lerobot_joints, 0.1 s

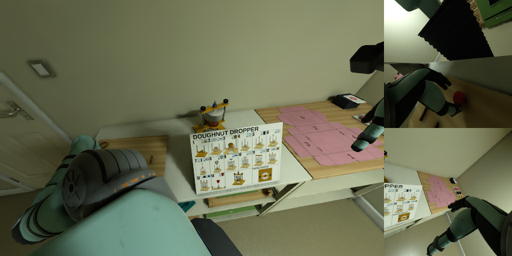R joints 137 46 -92 107 -110 92 -118, 404 10 482, 0 0 -100, 100 0 0, 81, tips 13 -10 103, 18 89 104, 3 90 105. L joints -47 26 58 90 139 -137 -68, -56 545 67, 0 0 -100, -47 88 0, 45, tips 13 -11 104, 18 -68 105, 4 -68 105. Torso joints 320. Base. Head 52 41. Camera 69 68 655, 42 59 -69, 79 -61 -4
{"right_j1.pos": 136.9, "right_j2.pos": 45.7, "right_j3.pos": -91.6, "right_j4.pos": 106.9, "right_j5.pos": -109.8, "right_j6.pos": 91.7, "right_j7.pos": -117.8, "right_grip.pos": 100, "right_thumb_x.pos": 12.6, "right_thumb_y.pos": -10.3, "right_thumb_z.pos": 103.3, "right_index_x.pos": 17.8, "right_index_y.pos": 89.0, "right_index_z.pos": 104.3, "right_middle_x.pos": 3.4, "right_middle_y.pos": 89.6, "right_middle_z.pos": 105.3, "left_j1.pos": -46.5, "left_j2.pos": 26.4, "left_j3.pos": 58.4, "left_j4.pos": 90.0, "left_j5.pos": 139.2, "left_j6.pos": -137.4, "left_j7.pos": -68.4, "left_grip.pos": 55, "left_thumb_x.pos": 12.6, "left_thumb_y.pos": -10.7, "left_thumb_z.pos": 104.3, "left_index_x.pos": 17.8, "left_index_y.pos": -68.0, "left_index_z.pos": 105.4, "left_middle_x.pos": 3.5, "left_middle_y.pos": -67.8, "left_middle_z.pos": 105.0, "t1.pos": 319.8, "forward.pos": 0.0, "left.pos": 0.0, "turn_left.pos": 0.0, "pan.pos": 52.1, "tilt.pos": 41.4}

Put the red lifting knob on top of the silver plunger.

{"right_j1.pos": 136.9, "right_j2.pos": 45.6, "right_j3.pos": -91.6, "right_j4.pos": 106.9, "right_j5.pos": -109.8, "right_j6.pos": 91.7, "right_j7.pos": -117.8, "right_grip.pos": 100, "right_thumb_x.pos": 12.6, "right_thumb_y.pos": -10.3, "right_thumb_z.pos": 103.3, "right_index_x.pos": 17.8, "right_index_y.pos": 89.0, "right_index_z.pos": 104.3, "right_middle_x.pos": 3.4, "right_middle_y.pos": 89.6, "right_middle_z.pos": 105.3, "left_j1.pos": -45.4, "left_j2.pos": 25.8, "left_j3.pos": 58.3, "left_j4.pos": 89.0, "left_j5.pos": 137.7, "left_j6.pos": -137.4, "left_j7.pos": -69.3, "left_grip.pos": 56, "left_thumb_x.pos": 13.0, "left_thumb_y.pos": -10.6, "left_thumb_z.pos": 104.2, "left_index_x.pos": 17.7, "left_index_y.pos": -68.2, "left_index_z.pos": 105.4, "left_middle_x.pos": 3.6, "left_middle_y.pos": -67.5, "left_middle_z.pos": 105.0, "t1.pos": 319.8, "forward.pos": 0.0, "left.pos": 0.1, "turn_left.pos": 0.0, "pan.pos": 52.1, "tilt.pos": 41.4}
